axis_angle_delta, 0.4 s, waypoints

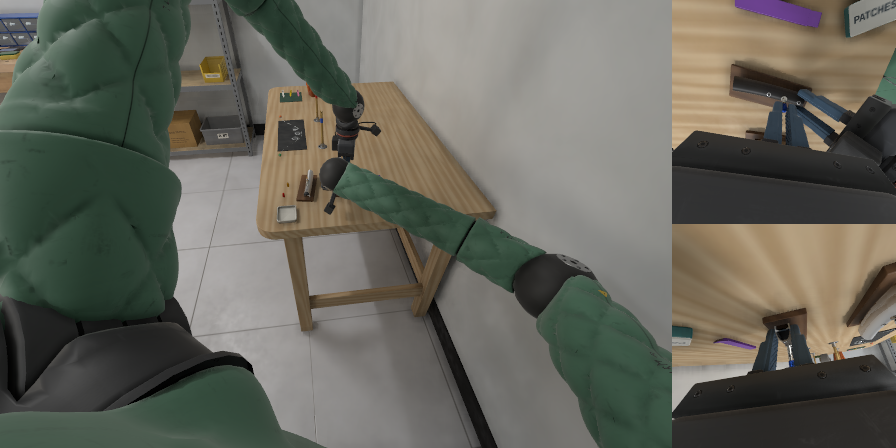R 768 450 28, 63 27 -72, -40 92 0, 19. L 799 464 77, 0 0 -100, -88 -48 0, 7. Camera 132 53 600, 59 40 -70, 56 -83 0

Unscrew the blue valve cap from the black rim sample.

right position: 0.1 0.0 -0.3; rotation: -0.62 0.76 -0.21 0.1; gripper: 0.0
left position: 0.0 -0.1 0.0; rotation: -0.01 -0.01 1.00 2.9; gripper: 2.2
